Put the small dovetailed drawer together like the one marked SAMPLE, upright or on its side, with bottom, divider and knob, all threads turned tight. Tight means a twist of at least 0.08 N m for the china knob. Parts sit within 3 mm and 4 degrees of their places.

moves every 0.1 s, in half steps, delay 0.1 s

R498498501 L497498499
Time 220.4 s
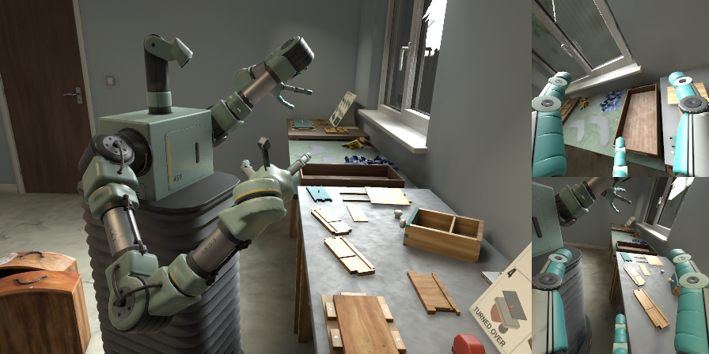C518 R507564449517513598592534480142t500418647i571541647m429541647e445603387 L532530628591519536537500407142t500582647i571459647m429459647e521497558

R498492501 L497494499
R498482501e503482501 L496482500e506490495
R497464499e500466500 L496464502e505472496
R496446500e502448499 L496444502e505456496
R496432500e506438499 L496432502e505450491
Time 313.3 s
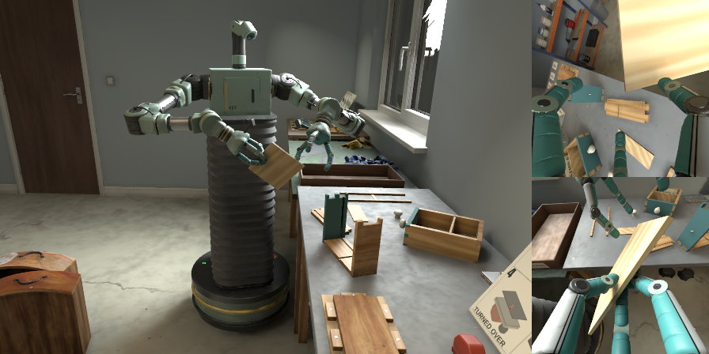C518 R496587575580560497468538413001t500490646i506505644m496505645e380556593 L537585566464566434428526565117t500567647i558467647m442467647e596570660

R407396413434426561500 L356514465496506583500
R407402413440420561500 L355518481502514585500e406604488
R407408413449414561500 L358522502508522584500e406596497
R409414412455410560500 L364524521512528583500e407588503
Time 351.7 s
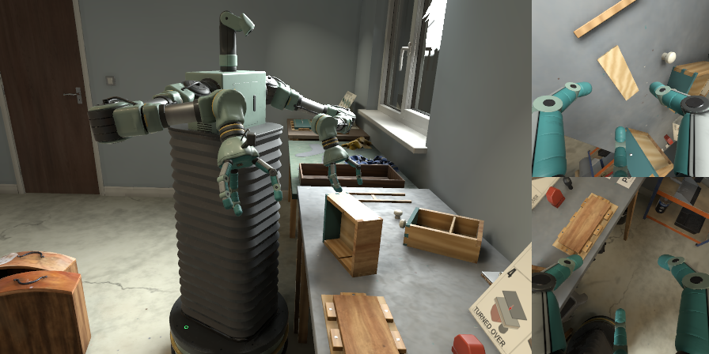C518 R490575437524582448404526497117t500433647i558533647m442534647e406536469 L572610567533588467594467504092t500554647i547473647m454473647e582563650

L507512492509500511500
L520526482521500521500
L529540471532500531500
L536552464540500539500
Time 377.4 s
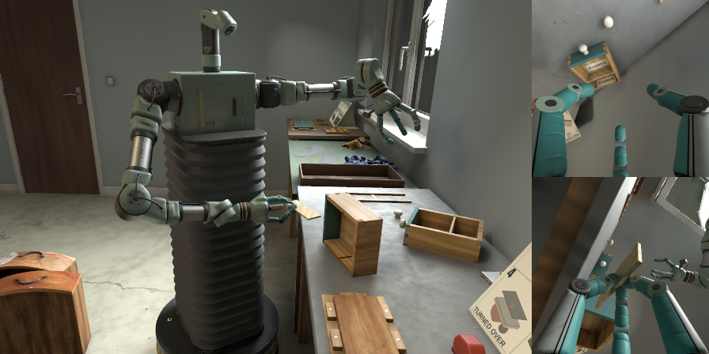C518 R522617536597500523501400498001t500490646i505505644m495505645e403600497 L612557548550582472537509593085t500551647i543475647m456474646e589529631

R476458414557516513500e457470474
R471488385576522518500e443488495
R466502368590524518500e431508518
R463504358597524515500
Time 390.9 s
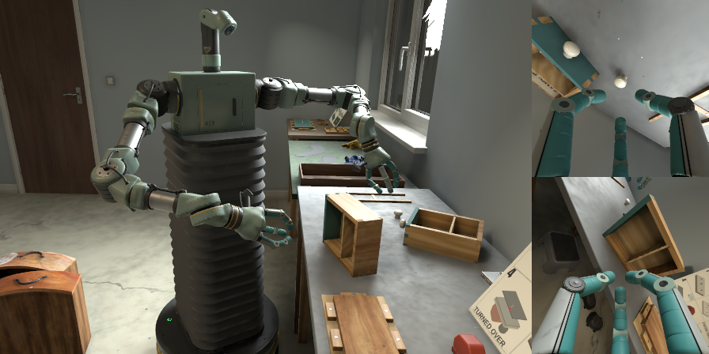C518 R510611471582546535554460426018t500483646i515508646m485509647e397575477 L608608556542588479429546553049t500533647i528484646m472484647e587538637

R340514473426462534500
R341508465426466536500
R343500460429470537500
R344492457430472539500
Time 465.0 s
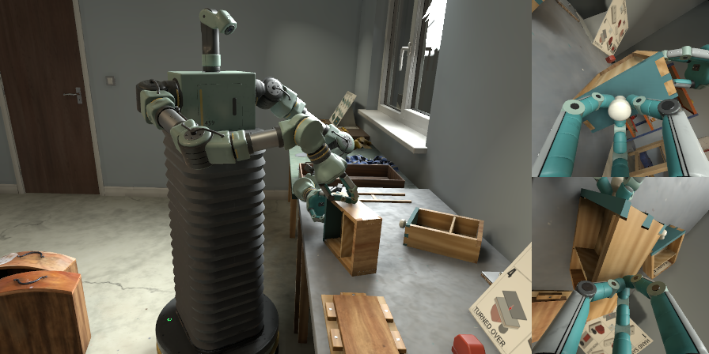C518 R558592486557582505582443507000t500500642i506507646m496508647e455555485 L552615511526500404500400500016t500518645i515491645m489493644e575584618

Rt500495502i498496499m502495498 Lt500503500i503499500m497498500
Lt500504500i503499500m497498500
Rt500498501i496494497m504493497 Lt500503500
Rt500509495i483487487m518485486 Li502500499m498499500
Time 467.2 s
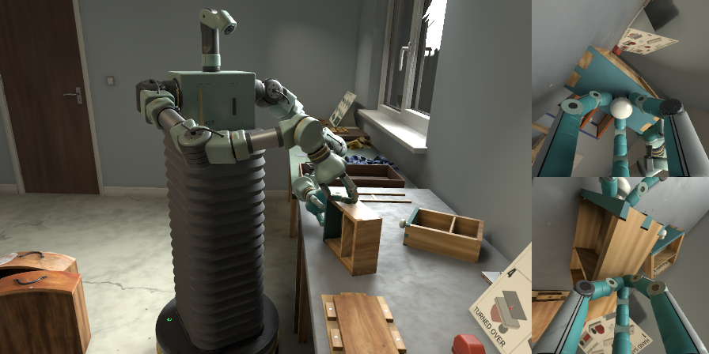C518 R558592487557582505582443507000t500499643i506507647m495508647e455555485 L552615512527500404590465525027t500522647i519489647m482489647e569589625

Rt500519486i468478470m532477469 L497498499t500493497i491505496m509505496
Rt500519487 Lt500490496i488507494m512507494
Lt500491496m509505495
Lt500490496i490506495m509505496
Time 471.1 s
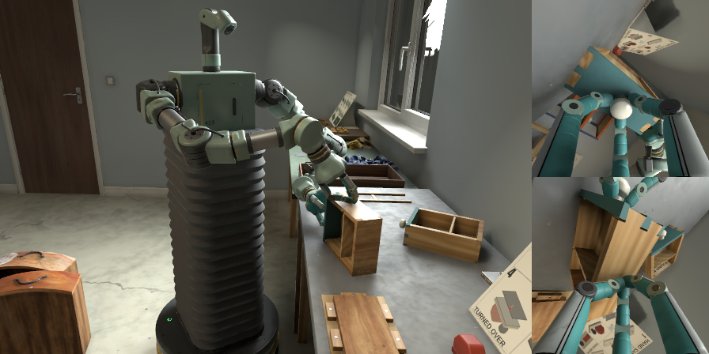C518 R558592487557582505582443507000t500500642i506507647m496508647e455555485 L552615512527500404590465525020t500520646i516491645m486492644e569589625

Rt500495502i497495498m503494498 L496498502522500415500t500490496
L496496502530500387500t500490496i492507496
Rt500504498i488490492m512489492 L497498503533500377500i493508496e520480476
Rt500514492i476483481m524482480 L495498504534500372500t500492497i494509496m506501498
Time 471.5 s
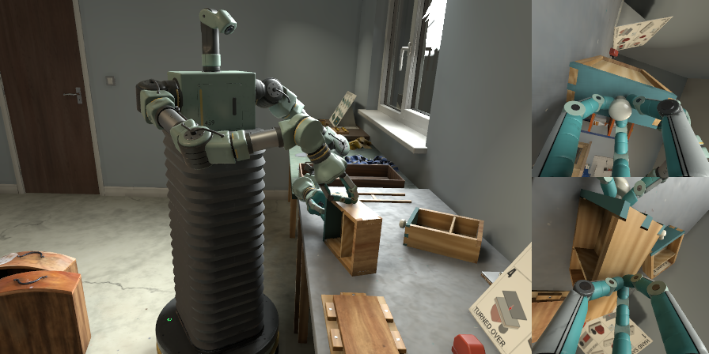C518 R558592487557582505582443507000t500497643i507507647m495508647e455555485 L552615511527500404559421517015t500517645i512488644m488495643e572587621

Rt500521485i468478469m532477468 L496498506535500371500t500494497i497511496m505499498
Rt500520486i468479470 L498498505535500370500t500495498i499512497m505497499
L498496505532500378500t500497498i501512497m503496499e518480476
L498496505525500402500t500498499i501512497
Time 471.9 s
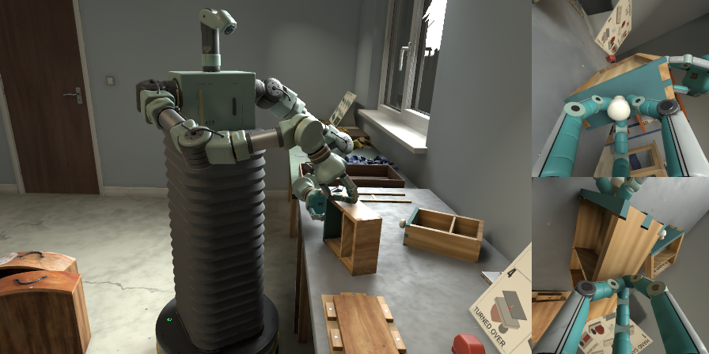C518 R558592487557582505582443507000t500500642i506507646m496508647e455555485 L552615511527500404493400498015t500516645i513488645m488493644e575584618

Rt500519487i468478470m532477469 L497496503519500427500i500511497m502497499
L497496503514500445500i497511496m503500499
Rt500519488m532476469 L495498504513500452500t500497499i493507495m506502497
Rt500515490i472480476m528479474 L495496504512500455500i491507495m507503497
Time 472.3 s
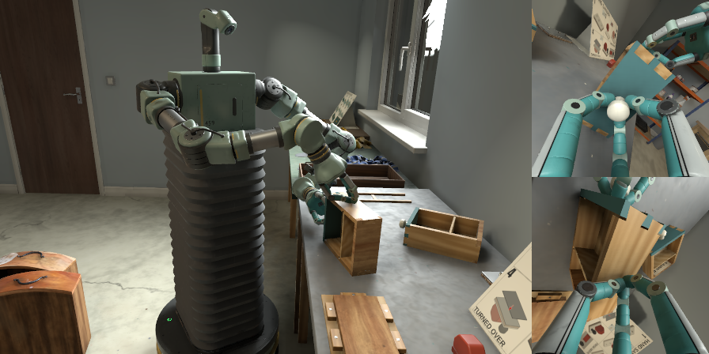C518 R558592487557582505582443507000t500501642i506507646m496508647e455555485 L552615512527500404458410489017t500516644i516493645m487492644e576582616

Rt500509494i478484484m521483483 L495496504514500449500
Rt500503498i486489491m514487490 L495496504518500425500m507501497
Rt500496501i494494497m505493496 L495496504526500400500t500498499i494507496m507500497e511484475
Rt500495501i497495498m503494497 L495496504532500382500t500499500m507499497
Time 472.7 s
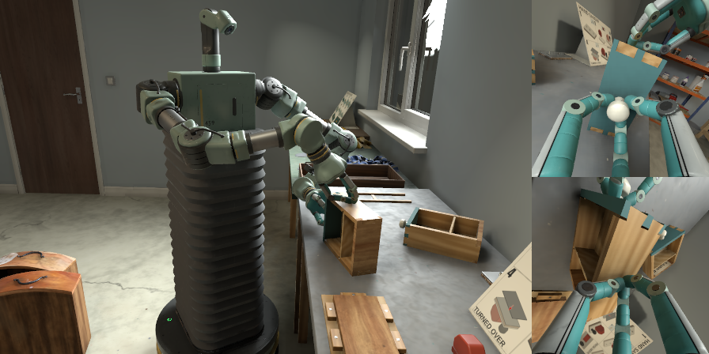C518 R558592487557582505582443507000t500499643i506507647m495508647e455555485 L552615512527500404429433480016t500515644i516492645m486493644e577581614

Rt500496501 L497496503533500375500
Rt500504498i489490492m512489491 L497496503534500372500t500501500i493506496m507498497
Rt500514492i477484481m524482480 L497496503533500370500i494505497m507497498
Rt500521486i468479470m532477469 L498496505535500370500t500499499i495501498m505501498e512478468
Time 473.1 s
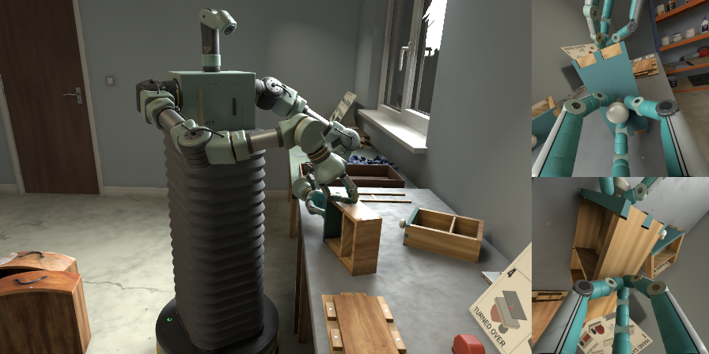C518 R558592486557582505582443507000t500498642i506507646m495508647e455555485 L552615511527500404404490473016t500515644i515493645m485494645e578579610

L497496503532500382500
Rt500519487i468479471 L497496503522500419500t500497499i495502498m507503497
Rm532477470 L497496503511500457500
Ri468478471 Li496505497m509499496
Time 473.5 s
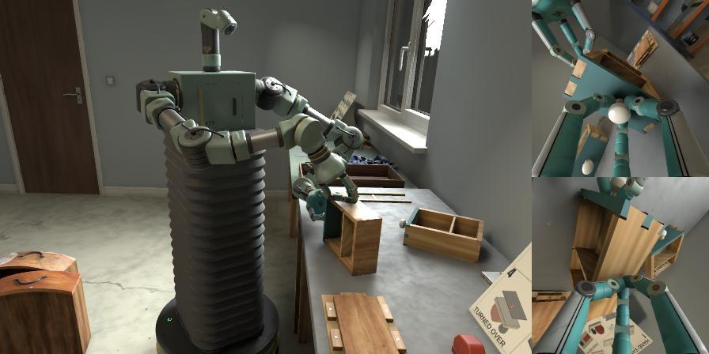C518 R558592487557582505582443507000t500500641i506507646m496508647e455555485 L552615512527500404417550477016t500515644i513491644m483495645e580575606

Rt500519488 Li498505498m509498497
Rm532476469 Lt500499499i499505498m509497497
Rt500515490i472480475m528479474 L498498501500500500500t500499500m509496498
Rt500509494i478484484m522483483
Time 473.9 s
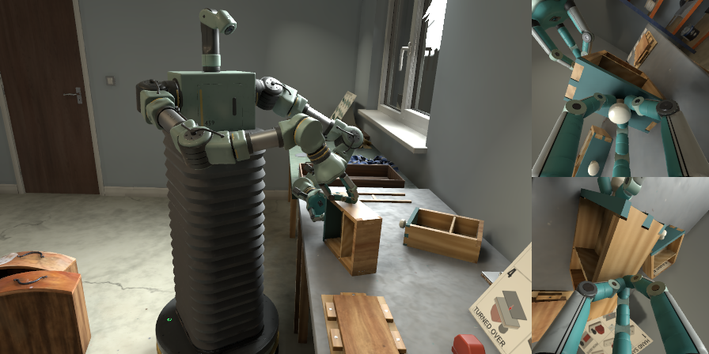C518 R558592487557582505582443507000t500501642i506508647m496508647e455555485 L552615511527500404417552477016t500515644i514494644m483494645e580575606

Rt500503498i486489491m514487490 Li498502499
Rt500496501i495494497m505493496 Lm509497497
Rt500495501i497495498m503494497
Ri497495498 Li498501499m504499499
Rt500502499i491492494m509490493 L497496503t500501500i499500500m500501500
Rt500512494i479485484m522483483 L496494506501500497500t500502500i501499500m498499500
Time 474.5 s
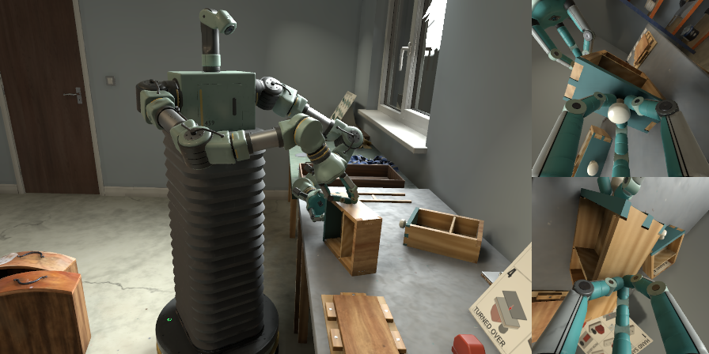C518 R558592486557582505582443507000t500497642i506507647m494508647e455555485 L552615512527500404417551477017t500515645i515494645m483493645e580575606

Rt500521487i469479471m532477470 Lt500503500i503499500m498498500
Rt500521486i468479470m533477469 Lt500504500i504498500m497497500
Lt500506501i505496501m497496500
Ri468478470 Lt500507501i505496501m497495500
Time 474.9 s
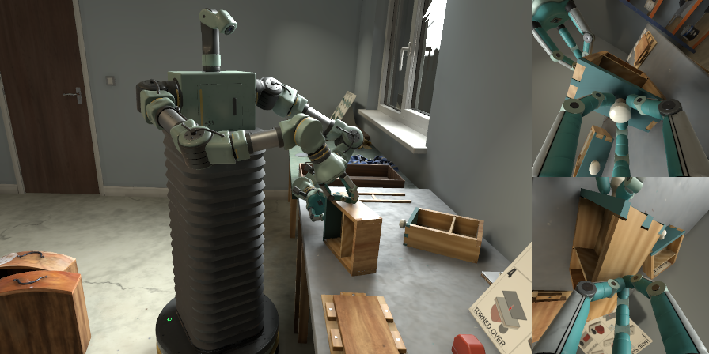C518 R558592487557582505582443507000t500501642i506507646m495508647e455555485 L552614512527500404418552477026t500520645i518492645m479491646e580575606

Li504496501m497494500
Rt500519487 Lt500504501i503497501m499497500
Ri468477470m532476469
Rt500514491i474481478m527480477 L497500499494500520500
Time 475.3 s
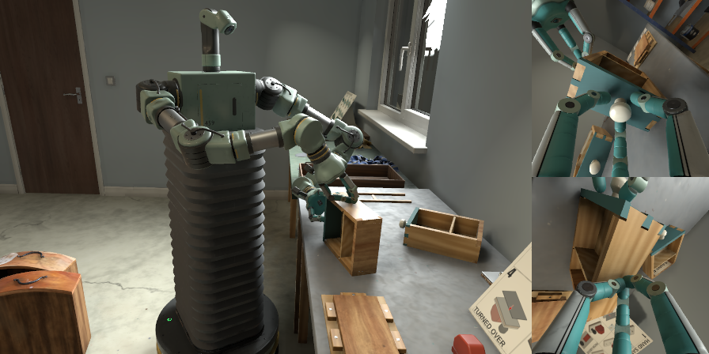C518 R558592487557582505582443507000t500501642i506507646m495508647e455555485 L552614512527500404418552477036t500526646i522488646m477486646e580575606

Rt500507495i481485486m520484485 L497498499483500559500
Rt500501499i489490493m512489492 L497498499474500596500
Rt500495502i497495498m504494498 L500498500469500615500
Rm503494498 L500498500468500622500e491516524
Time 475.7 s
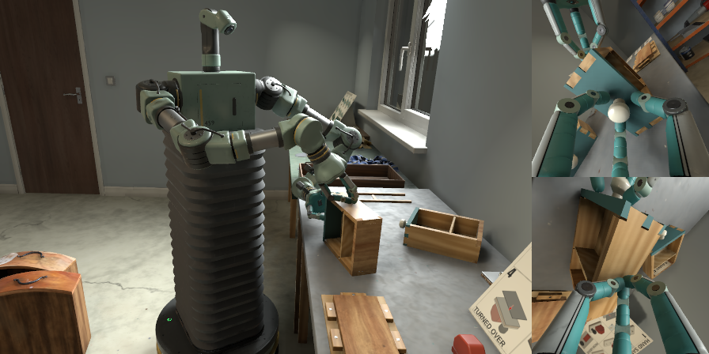C518 R558592487557582505582443507000t500498643i506507647m495508647e455555485 L551615512527500404404511473036t500526646i522487646m477487646e579578609

Ri497495498 L498498501467500625500
Rt500507496i485488489m515487488 L498498501466500626500
Rt500516489i473481477m527480476 L498498501466500626500
Rt500521485i468478469m532477468 L500498500466500626500e488516521
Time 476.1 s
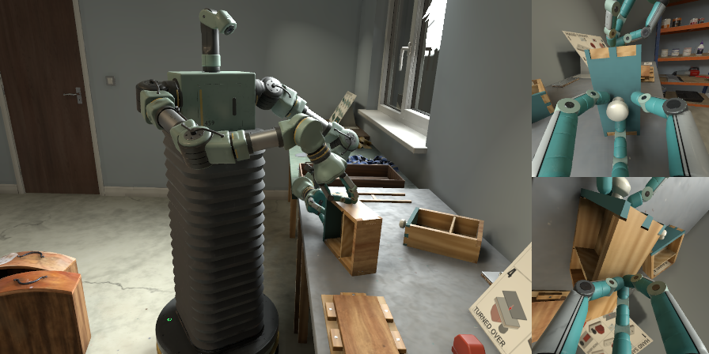C518 R558592487557582505582443507000t500498643i507507647m495508647e455555485 L551615512527500404417449477036t500526646i522487646m477487646e578580612

Rt500520486i468478470 L498498501467500625500
Rt500519487 L498498501467500625500
Rm532477469 L497498499467500625500
L498498501466500626500e487518519
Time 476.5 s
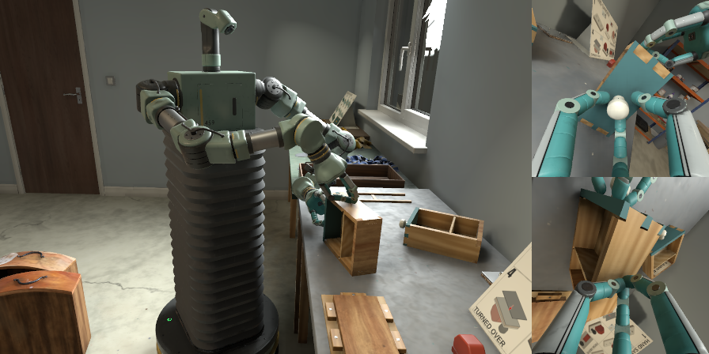C518 R558592487557582505582443507000t500501642i506507646m496508647e455555485 L551615512527500404481402495036t500526646i522487646m477487646e575583618

Rt500519488i468477471m532476469 L498496501466500626500
Rt500516489i471480474m529478473 L498498501466500626500
Rt500510493i477484482m523482481 L497498499466500628500
Rt500504497i485488490m515487489 L497498499466500626500
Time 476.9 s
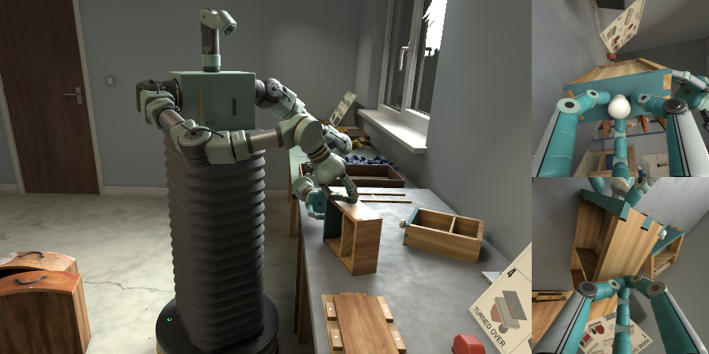C518 R558592487557582505582443507000t500501642i506508647m496508647e455555485 L551615512527500404549414514036t500526646i522487646m477487646e572586621

Rt500498501i493493496m507492495 L498498501467500625500e482516519
Rt500495502i497495498m503494498 L498498501473500605500
L500498500483500567500
Rt500502499i491492494m509490493
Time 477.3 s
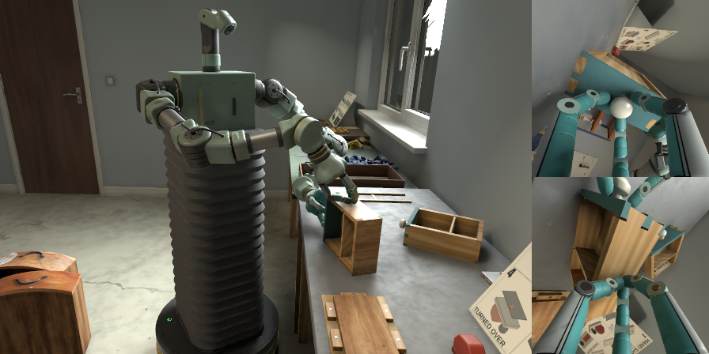C518 R558592487557582505582443507000t500498643i506507647m495508648e455555485 L551615512527500404587457524036t500526646i522487646m477487646e570588624

Rt500512493i479484483m522483482
Rt500520486i469479471m532477469 L498498501
Rt500521486i468478470m532477469
Rm532477469 Lt500496500i497501500m503502500
Li497502500
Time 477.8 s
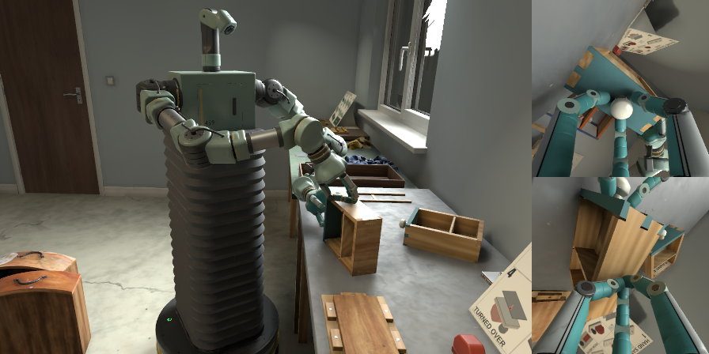C518 R558592487557582505582443507000t500500642i506507646m496508647e455555485 L552615512527500404590466525036t500526646i522487646m477487646e569589625

Lt500495500i497502500
Lt500496500i497502500m503502500
Ri468477471m532476469 Lt500501500i497502500m503502500
Rt500513492i474481478m526480477 Lt500501500m503502501
